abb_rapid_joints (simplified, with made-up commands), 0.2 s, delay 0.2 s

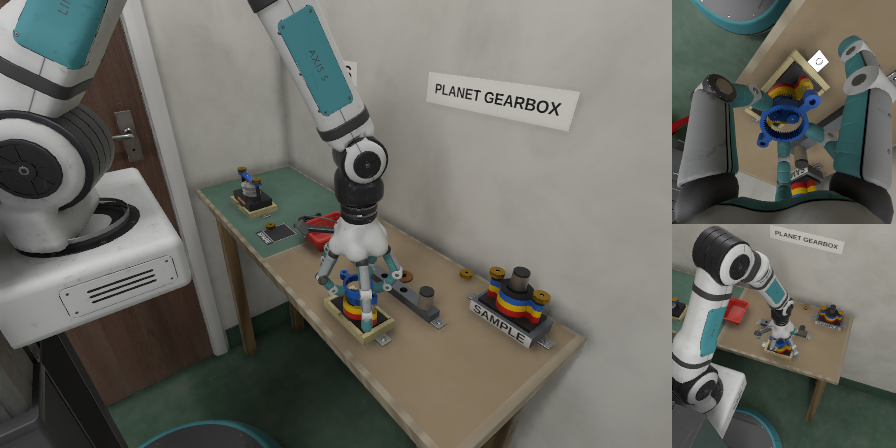R joints 21 25 129 0 25 -10, 429 -141 74, 0 0 -100, 98 -20 0, 52, tips 0 -34 137, 89 -29 144, 20 27 136, -20 27 136, -89 -29 145. Torso joints 706. Base. Camera 106 -549 511, 49 72 -50, 82 -57 -2
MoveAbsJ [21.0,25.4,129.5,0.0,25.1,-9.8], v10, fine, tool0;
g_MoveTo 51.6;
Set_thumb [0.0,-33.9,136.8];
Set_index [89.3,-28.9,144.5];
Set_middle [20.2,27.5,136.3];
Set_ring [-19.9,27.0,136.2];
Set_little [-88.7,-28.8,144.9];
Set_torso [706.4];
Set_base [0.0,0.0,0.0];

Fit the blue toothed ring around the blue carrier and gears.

MoveAbsJ [21.0,26.9,129.3,0.0,23.7,-9.8], v40, fine, tool0;
g_MoveTo 36.5;
Set_thumb [0.0,-28.8,134.7];
Set_index [89.4,-28.9,144.4];
Set_middle [16.4,23.8,134.3];
Set_ring [-16.6,23.3,134.4];
Set_little [-88.8,-28.8,144.8];
Set_base [-0.2,0.1,0.0];
